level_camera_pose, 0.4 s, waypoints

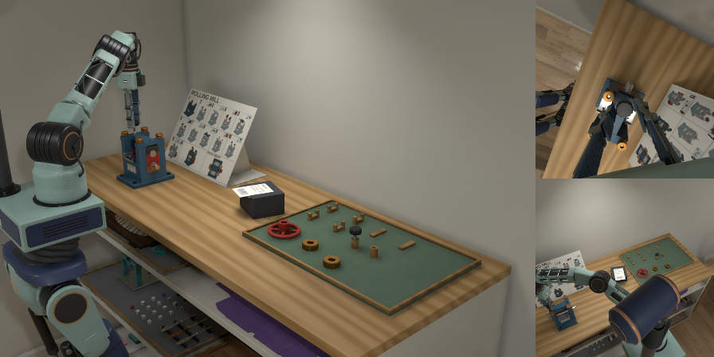R -490 617 2194, 0 100 0, 18 0 98, 41. Base. Camera 830, 0 36 93, 100 1 0
R377654798500600500518500598041 B500500500

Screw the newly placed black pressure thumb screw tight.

R377654798500600499470500595026
